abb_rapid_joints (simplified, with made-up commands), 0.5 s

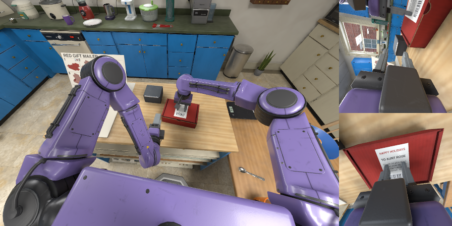R joints 100 6 64 71 -50 -82 88, 546 10 84, 3 0 -100, -7 -100 0, 35. L joints 111 2 29 138 -106 -143 126, 420 127 130, 98 7 -17, -17 0 -98, 41. Torso joints 830. Base. Head 10 56. Camera 119 12 655, 55 10 -83, 17 -98 0
T_ROB_R: MoveAbsJ [99.5,5.9,63.5,71.5,-49.9,-81.6,87.9], v10, fine, tool0;
T_ROB_R: g_MoveTo 34.6;
T_ROB_L: MoveAbsJ [111.5,1.5,29.4,138.3,-105.6,-142.9,126.1], v10, fine, tool0;
T_ROB_L: g_MoveTo 40.5;
Set_torso [830.5];
Set_base [0.0,0.0,0.0];
Set_head [10.0,55.9];

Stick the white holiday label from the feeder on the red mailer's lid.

T_ROB_R: MoveAbsJ [102.2,8.7,63.2,82.8,-52.3,-79.5,94.9], v100, fine, tool0;
T_ROB_L: MoveAbsJ [113.1,3.2,27.1,140.7,-107.0,-143.0,127.4], v40, fine, tool0;
Set_base [-0.1,0.0,0.0];
